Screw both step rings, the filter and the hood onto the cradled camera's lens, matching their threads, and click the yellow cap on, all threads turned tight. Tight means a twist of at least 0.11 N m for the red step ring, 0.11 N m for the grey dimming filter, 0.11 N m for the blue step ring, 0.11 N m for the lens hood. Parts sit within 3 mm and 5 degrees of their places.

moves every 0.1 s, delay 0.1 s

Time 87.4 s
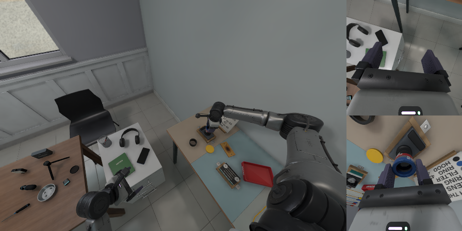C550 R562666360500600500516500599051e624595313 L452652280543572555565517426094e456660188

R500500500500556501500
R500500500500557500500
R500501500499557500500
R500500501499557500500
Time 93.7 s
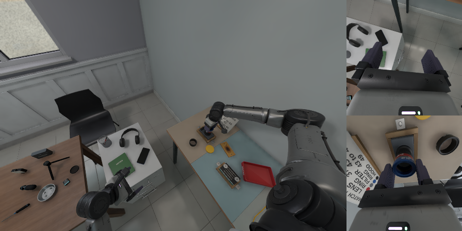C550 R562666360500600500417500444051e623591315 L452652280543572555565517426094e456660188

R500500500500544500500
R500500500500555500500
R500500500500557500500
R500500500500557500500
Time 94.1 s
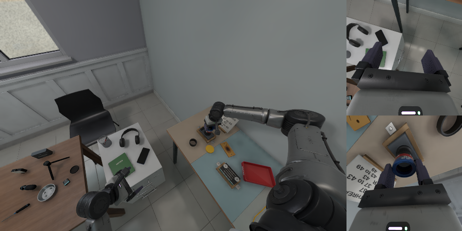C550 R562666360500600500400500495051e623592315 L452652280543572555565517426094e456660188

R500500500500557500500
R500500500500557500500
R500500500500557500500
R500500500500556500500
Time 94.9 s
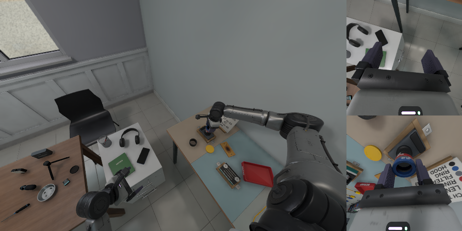C550 R562666360500600500506500600051e624595313 L452652280543572555565517426094e456660188

R500500500500556500500
R500500500500557500500
R500501500499557500500
R500500501499557500500
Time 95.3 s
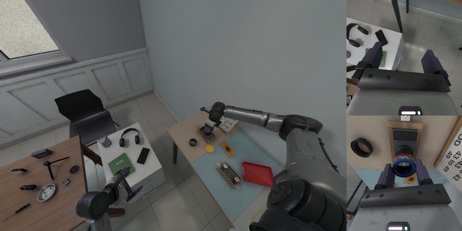C550 R562666360500600500578500563051e624597312 L452652280543572555565517426094e456660188

R500500501500557500500
R500501500500556500500
R500500500500556500500
R500500500500557500500
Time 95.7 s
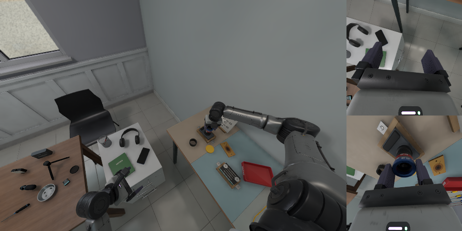C550 R562666360500600500599500484051e624601311 L452652280543572555565517426094e456660188

R500501500500557500500
R500500500500556500500
R500500500500557500500
R500500500500557500500
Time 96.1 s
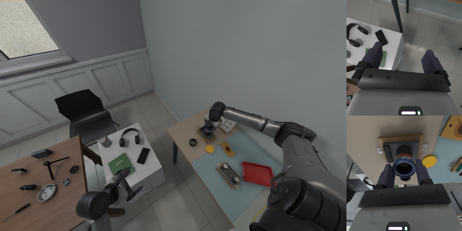C550 R561666360500600500554500416051e623607308 L452652280543572555565517426094e456660188

R500500500500557500500
R500500500500556500500
R500500500500552500507
R500500500500533500500
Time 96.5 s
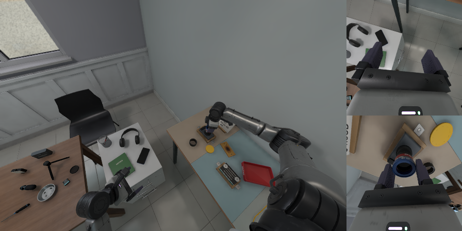C550 R561666360500600500474500404051e621614305 L452652280543572555565517426094e456660188

R500500500500513500500
hold
hold
R500501500
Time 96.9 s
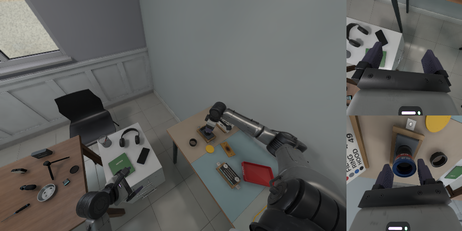C550 R562666360500600500446500416058e620618303 L452652280543572555565517426094e456660188

hold
hold
hold
R500499500500482500500
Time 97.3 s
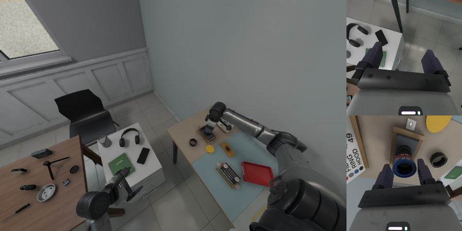C550 R562666360500600500446500416058e620618303 L452652280543572555565517426094e456660188

R500499500500463500500
R500499501501452500500
R500500500500447500500
R500500500500444500500
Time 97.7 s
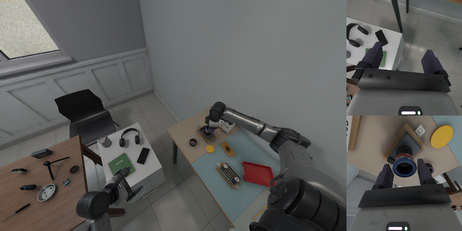C550 R561666360500600500498500400058e622613305 L452652280543572555565517426094e456660188

R500500500500443500500
R500500500500444500500
R500500500500444500500
R500499500500443500500
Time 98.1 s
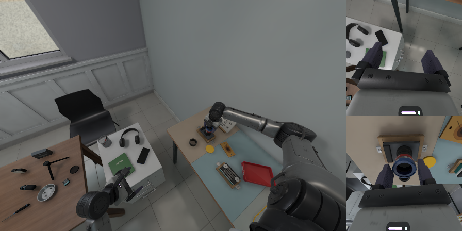C550 R561666360500600500573500432058e623606309 L452652280543572555565517426094e456660188

R500499500500443500500
R500500500500444500500
R500500500500444500500
R500500500500443500500
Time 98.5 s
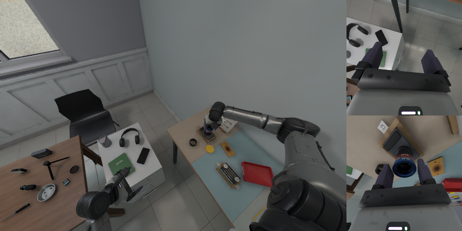C550 R562666360500600500600500508058e624601311 L452652280543572555565517426094e456660188

R500500501500443501500
R500500500500444500500
R500500499500444500500
R500500500500449500500
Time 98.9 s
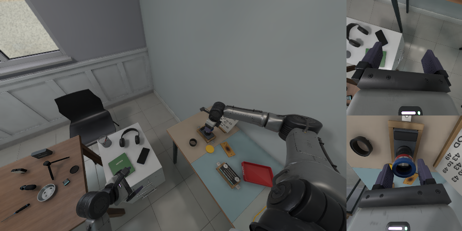C550 R562666360500600500561500580058e624597312 L452652280543572555565517426094e456660188

R500500501500457500500
R500500500500474500500
hold
hold
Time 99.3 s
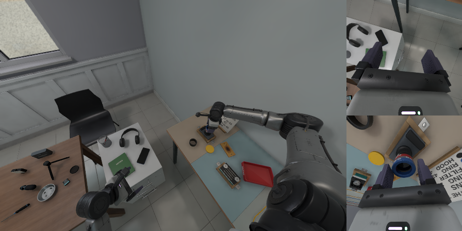C550 R562666360500600500513500599058e624595313 L452652280543572555565517426094e456660188

R500500500500500500497
hold
hold
R500500500500500500497
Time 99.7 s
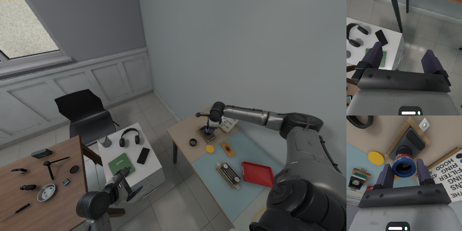C550 R562666360500600500513500599055e624595313 L452652280543572555565517426094e456660188

hold
R500500500500500500497
hold
R500500500500500500497
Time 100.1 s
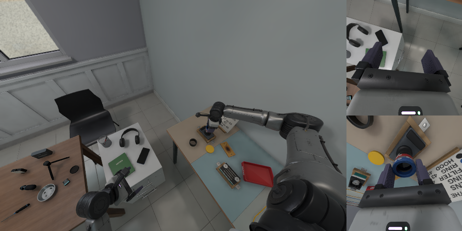C550 R562666360500600500513500599051e624595313 L452652280543572555565517426094e456660188

R500500500500503500500
R500500500500518500500
R500500500500535500500
R500500500500547500500
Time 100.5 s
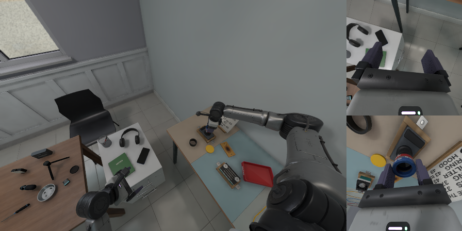C550 R562666360500600500531500595051e624595313 L452652280543572555565517426094e456660188

R500500500500553500500
R500500500500556500500
R500500500500557500500
R500500500500557500500
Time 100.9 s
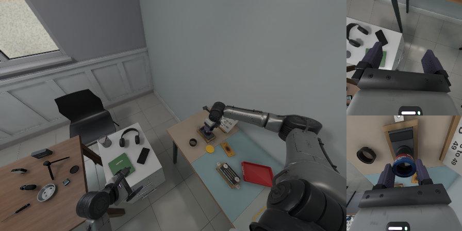C550 R562666360500600500589500546051e624597312 L452652280543572555565517426094e456660188

R500500500500557500500
R500500500500557500500e499514494
R500500500500556500500
R500500500500556500500
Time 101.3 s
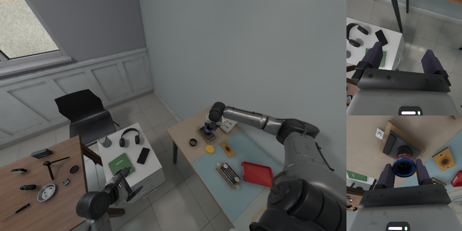C550 R562666360500600500593500464051e624602310 L452652280543572555565517426094e456660188

R500500501500556500500
R500500500500557501500
R500500500500557500500
R500500500500557500500
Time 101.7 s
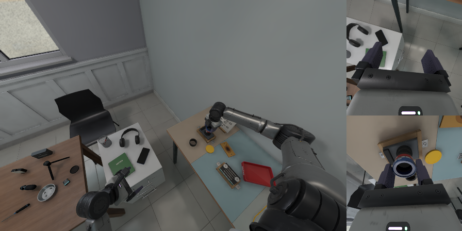C550 R562666360500600500536500407051e623608308 L452652280543572555565517426094e456660188

R500501500500556500500
R500501500500551500500
R500500500500544500500
R500500501500527500500
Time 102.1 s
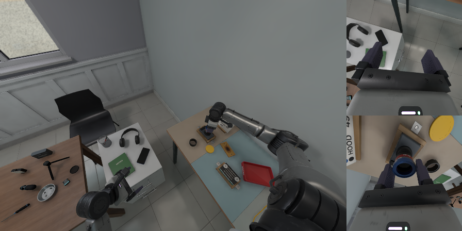C550 R562667360500600500461500408052e621616304 L452652280543572555565517426094e456660188

R500500501500511500500
hold
hold
R500500500500501500511
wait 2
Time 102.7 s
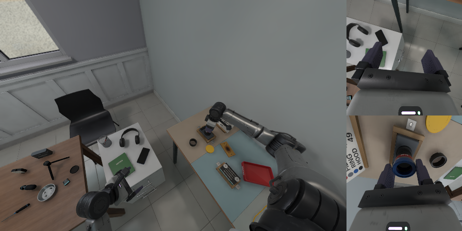C550 R561667360500600500447500415052e620619303 L452652280543572555565517426094e456660188

hold
hold
hold
R500499500500499500505
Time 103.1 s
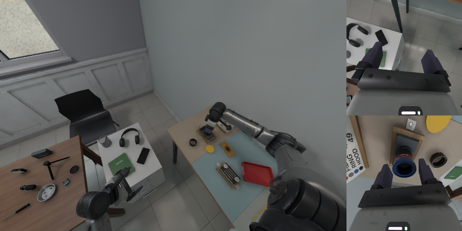C550 R561667360500600500447500415063e620619303 L452652280543572555565517426094e456660188

R500495500500490500500
R499490499500479500500
R492482496500466500500
R484479491500456500500
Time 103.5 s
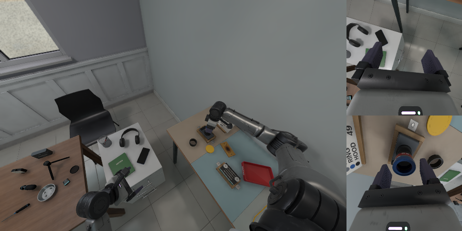C550 R561664360500600500460500408068e621616304 L452652280543572555565517426094e456660188

R476488486500452500500
R471503482500451500500
R469514481500451500500
R471520482500451501500
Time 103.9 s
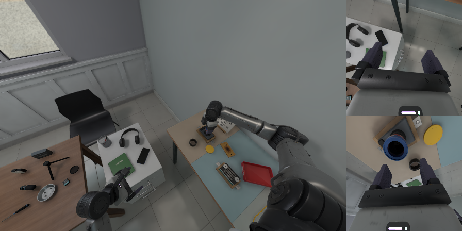C550 R552660355500600500527500404068e619612308 L452652280543572555565517426094e456660188

R473523484500452501500
R475525484500451500500
R477526486500451500500
R480525489500452500500
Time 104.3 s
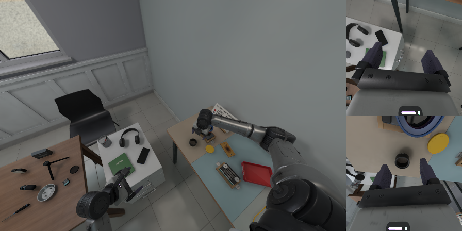C550 R540669347500600500584500446068e613617310 L452652280543572555565517426094e456660188

R487520492500455500500
R493515496500460500500
R497509498500473500500
R499504500500486501500
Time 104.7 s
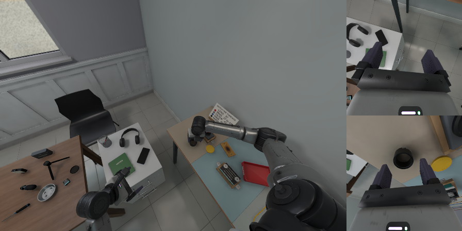C550 R534679344500600500600500509068e608620312 L452652280543572555565517426094e456660188

R500501500500495500500
hold
R500500500500500500500
hold
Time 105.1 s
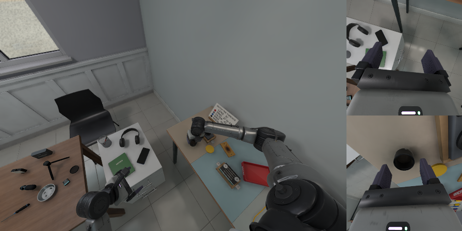C550 R534680344500600500598500522068e608620312 L452652280543572555565517426094e456660188

R500500500500500500497
R500502500
R500506500
R500511500
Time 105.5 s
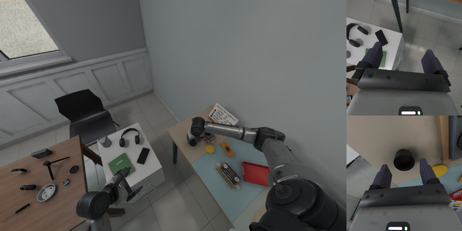C550 R534680344500600500597500522067e608620312 L452652280543572555565517426094e456660188

R500514500500500500497
R500513500
R500510500500500500497
R500506500
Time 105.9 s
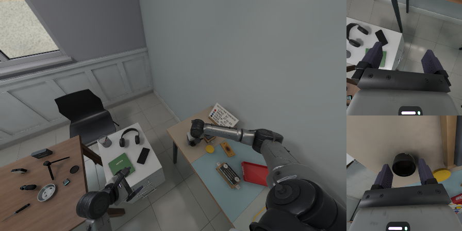C550 R534686344500600500597500522059e607622311 L452652280543572555565517426094e456660188

R500502500
hold
R500499500500500500497
R500500500
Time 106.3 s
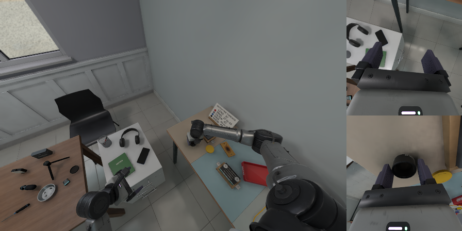C550 R534687344500600500597500522056e606623311 L452652280543572555565517426094e456660188

R500501500500500500497
hold
R500500500500500500497
hold
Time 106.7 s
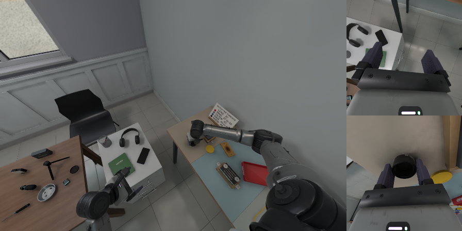C550 R534687344500600500597500522052e606623311 L452652280543572555565517426094e456660188

hold
hold
R500496500500490500500
R500491500500477500500
R502481501500464500500
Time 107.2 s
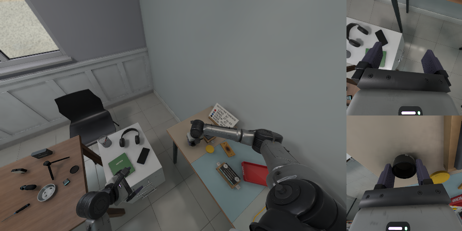C550 R534686344500600500595500532052e607622311 L452652280543572555565517426094e456660188

R503473502500455500500
R506469504500450500500
R507469505500449500500
R510471506500448500500
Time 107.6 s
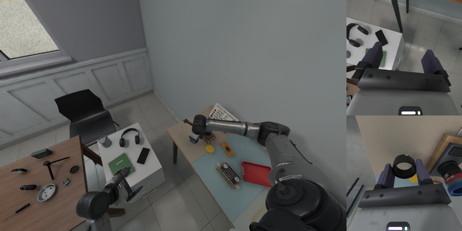C550 R536674345500600500554500584052e610613316 L452652280543572555565517426094e456660188

R513472508500448500500
R517474510500449500500
R519477511500449500500
R521480513500449500500
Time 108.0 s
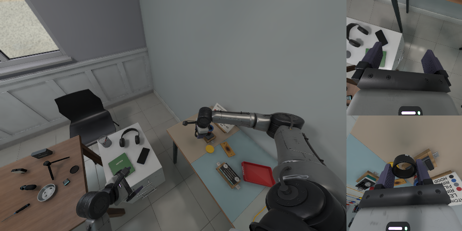C550 R542663348500600500482500598052e615600318 L452652280543572555565517426094e456660188

R523482514500449500500
R525485515500449500500
R525488516500448500500
R525493515500448500500
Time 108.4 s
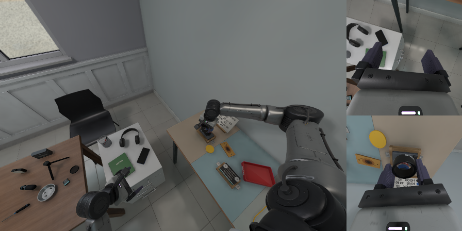C550 R552655354500600500419500559052e621588318 L452652280543572555565517426094e456660188

R523497514500449500500
R518501511500452500500
R512503507501458500500
R506503503501471500500
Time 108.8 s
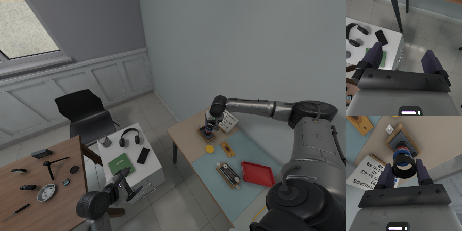C550 R560654360500600500400500490052e624581317 L452652280543572555565517426094e456660188

R502502501500485500500
R500501501500494500500
hold
hold
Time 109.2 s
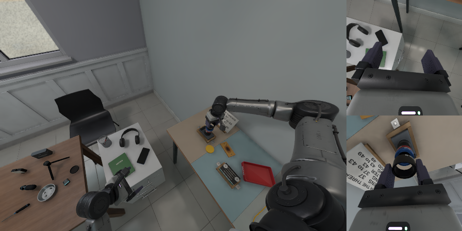C550 R562655360500600500405500470052e624581316 L452652280543572555565517426094e456660188

hold
hold
hold
R499500499
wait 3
R500503500500492500500
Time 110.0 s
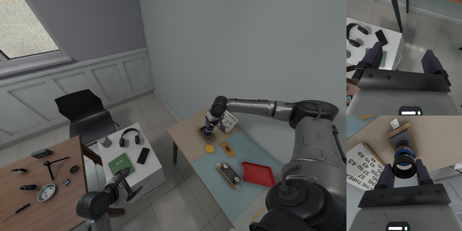C550 R561655360500600500405500470052e624581316 L452652280543572555565517426094e456660188

R500508500500484500500
R500512500500481500500
R500513500500483500500
R501509500500489500500
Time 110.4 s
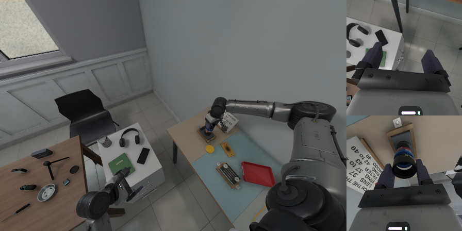C550 R561658360500600500412500453052e624583317 L452652280543572555565517426094e456660188

R501505500500500500500
R500502500500523500500
R500502500500545500500
R500502500500555500500
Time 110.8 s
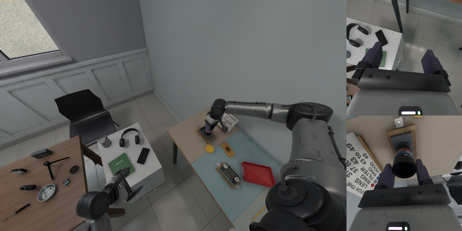C550 R561660360500600500410500456051e624584317 L452652280543572555565517426094e456660188

R500502500499557500500
R500502500499558500500
R499502499500558500500
R499502499500558500500
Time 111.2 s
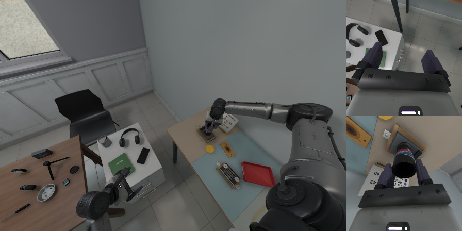C550 R561660360500600500406500535051e624584316 L452652280543572555565517426094e456660188

R499502499500558500500
R499502500500558500500
R499502500500558501500
R499502500500558501500
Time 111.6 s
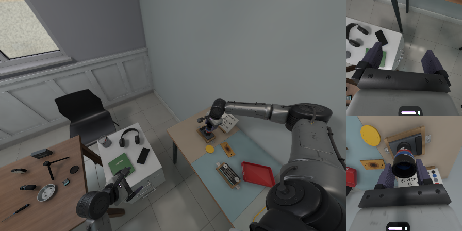C550 R561660360501600500464500593051e624585316 L452652280543572555565517426094e456660188

R499502500500557500500
R499502500500557500500
R499502500500558501500
R499502500500558501500
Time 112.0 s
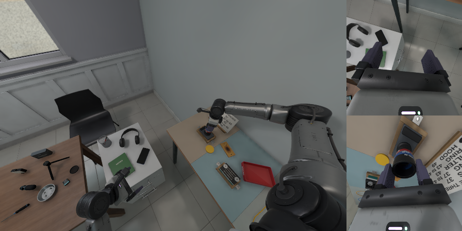C550 R561660360500600500545500590051e624585316 L452652280543572555565517426094e456660188

R499502500500558500500
R499502500500558500500
R500502500500558500500
R500502500500558501500
